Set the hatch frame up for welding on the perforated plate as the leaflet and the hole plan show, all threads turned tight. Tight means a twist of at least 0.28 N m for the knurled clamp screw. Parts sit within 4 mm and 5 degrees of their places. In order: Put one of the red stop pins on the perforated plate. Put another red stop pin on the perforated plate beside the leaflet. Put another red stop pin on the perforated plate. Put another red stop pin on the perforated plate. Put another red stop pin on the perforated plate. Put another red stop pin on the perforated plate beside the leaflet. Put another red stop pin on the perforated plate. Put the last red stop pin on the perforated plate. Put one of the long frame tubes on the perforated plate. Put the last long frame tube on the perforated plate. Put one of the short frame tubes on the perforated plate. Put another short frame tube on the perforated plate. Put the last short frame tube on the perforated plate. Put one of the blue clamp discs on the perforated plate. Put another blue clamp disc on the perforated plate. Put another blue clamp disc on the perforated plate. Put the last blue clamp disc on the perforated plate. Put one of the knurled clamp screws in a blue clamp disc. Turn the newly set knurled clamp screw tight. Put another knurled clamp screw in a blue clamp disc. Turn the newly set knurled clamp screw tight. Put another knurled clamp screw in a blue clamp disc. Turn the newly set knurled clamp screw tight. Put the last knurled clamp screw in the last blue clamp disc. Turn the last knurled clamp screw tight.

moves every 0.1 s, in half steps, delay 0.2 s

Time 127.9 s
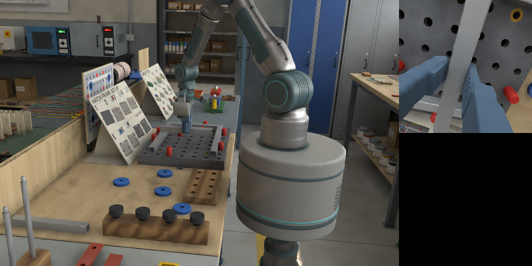C518 R485624639501600501484501401024e523482595

R518500623
R516504605500498500500
R509510569
R505512538
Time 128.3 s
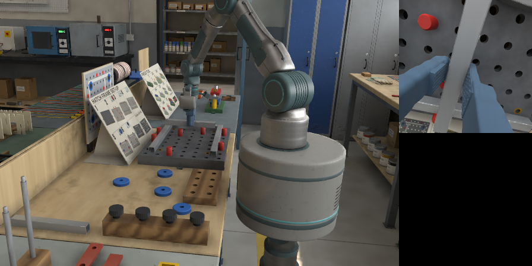C518 R489625667500600499487499401024e526493612

hold
R500498502
hold
hold
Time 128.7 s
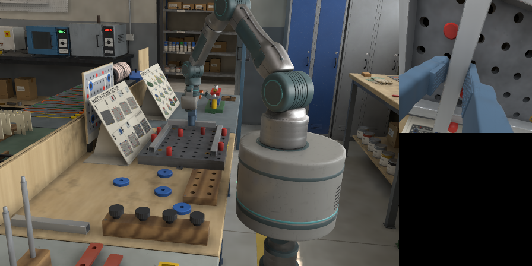C518 R489627672500600500487500401024e526496615

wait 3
R499496494
hold
R499494494
hold
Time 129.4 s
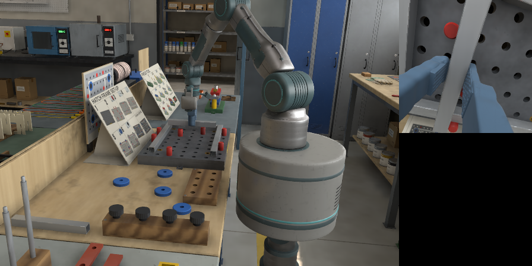C518 R489628672500600500487500401024e526496615

hold
hold
R504502498
R506510497500498502500
R506518497
